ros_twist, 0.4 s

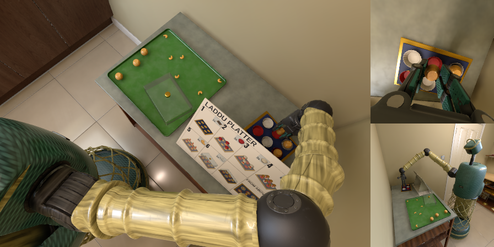R 625 -770 77, 0 0 -100, -47 -89 0, 32. Base. Camera 225 -447 930, 27 8 -96, 42 -91 4

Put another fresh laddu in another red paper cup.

twist: {linear: {x: 0.001, y: -0.007, z: -0.057}, angular: {x: 0.01, y: 0.00, z: 0.00}}
gripper: {position: 0.028}
cmd_vel: {linear: {x: 0.000, y: 0.000}, angular: {z: 0.000}}
